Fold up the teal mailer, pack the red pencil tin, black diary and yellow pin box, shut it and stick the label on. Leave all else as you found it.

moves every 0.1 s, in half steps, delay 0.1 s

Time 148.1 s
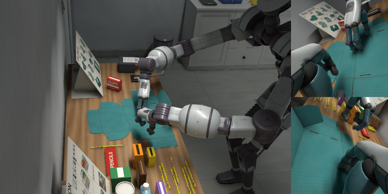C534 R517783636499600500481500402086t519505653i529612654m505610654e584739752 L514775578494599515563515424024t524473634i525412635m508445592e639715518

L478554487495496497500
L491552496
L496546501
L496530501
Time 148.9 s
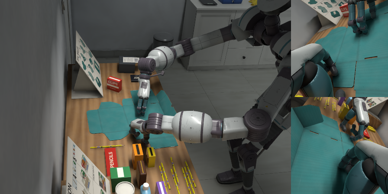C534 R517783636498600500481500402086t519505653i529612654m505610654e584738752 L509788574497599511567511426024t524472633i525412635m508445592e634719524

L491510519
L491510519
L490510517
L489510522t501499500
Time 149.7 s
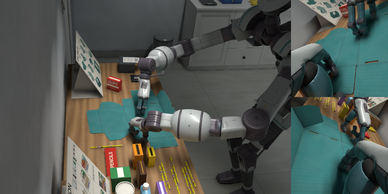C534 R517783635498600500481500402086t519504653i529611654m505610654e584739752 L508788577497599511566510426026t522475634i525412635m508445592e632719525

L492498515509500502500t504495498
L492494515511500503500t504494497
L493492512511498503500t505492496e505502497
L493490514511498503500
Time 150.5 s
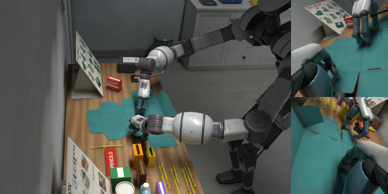C534 R516783636498600500481499402086t520504653i529611654m505609654e584739752 L508782578493597524565523428025t523474633i525412635m508445592e635721525

L492488523513500501500
L489486528511500501500
L487484535511498503500t503495501
L485482543511498503500t502497503
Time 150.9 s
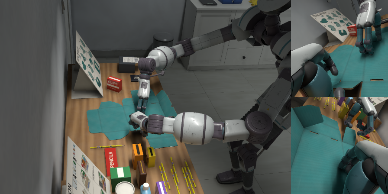C534 R517783636498600500481500402086t519504653i529611654m505609654e584738752 L507777581492594532565530430020t526469629i525412635m508445592e635723525

L483488554504500499500t500499504e486496508
L480496565493500498500t499502504e472482512
L477510570486500495500t498505505e465480518
L477524570482500494500t497507504e461480523
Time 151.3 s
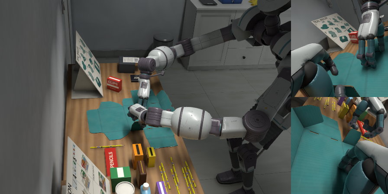C534 R517783636498600500481500402086t519504653i529611654m505610654e584739752 L505771591491594534565531431016t528465631i525412635m508445592e632721526

L480532563478500496500t498505503
L482538557474500495500t498504502
L483548546473500493500t499503501
L486546533476500494500t499502500
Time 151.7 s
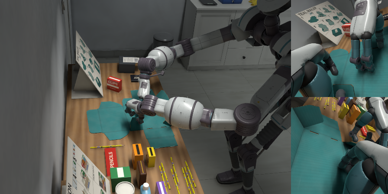C534 R517783636499600500481500402086t520504653i529611654m505610654e584739752 L502777604495598519566517427023t525472635i525412635m508445592e623717532

L492512508491500498500t499501499
L499470482509500502500t500500498
L505442464518500506500e532492465
L509434458522500506500t500499499e539492459
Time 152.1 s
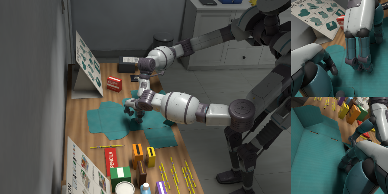C534 R516783636499600500481500402086t520504653i529611654m505610654e584739752 L501778607497599512566511426025t524474634i525412635m508445592e620715534

L520442451518502506500
L538460440510504508500
L552476432502508508500t500499500
L564490429496510507500e573492441
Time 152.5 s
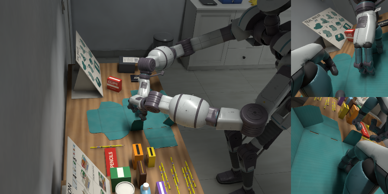C534 R516783636499600500481500402086t520504653i529611654m505610654e584738752 L507765597491597523564523427024t524473633i525412635m508445592e631714524

L568504428493510506500e574490445
L568514428494508502500e572492452
L562528430493508498500e564494462
L559544433492506494500e556498470
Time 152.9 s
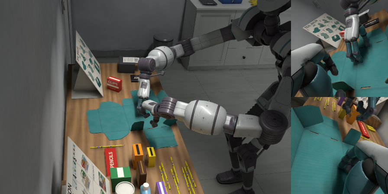C534 R516783636499600500481500402086t520504653i529611654m505610654e584739752 L522763581487597519558523422024t524472633i525412635m508445592e647712512

L555554435493506489500e548500477
L552558438493504488500e540500481
L543560445493504489500e532504487
L536556455495504491500e525504491
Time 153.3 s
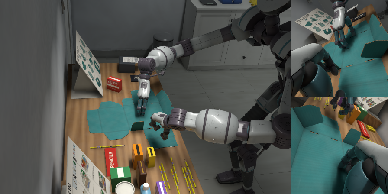C534 R516783636499600500481500402086t520504653i529611654m505610654e584739752 L535773567492599514556516419024t524472633i525412635m508445592e658711507

L520552474
L505548488497500497500
L497546497
L495542497
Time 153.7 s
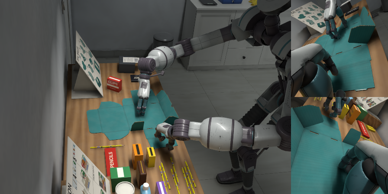C534 R516783636499600500481500402086t520504653i529611654m505610654e584739752 L541784561496599512555512417024t524472633i525412635m508445592e661714506

L494526500
L494512500
hold
hold
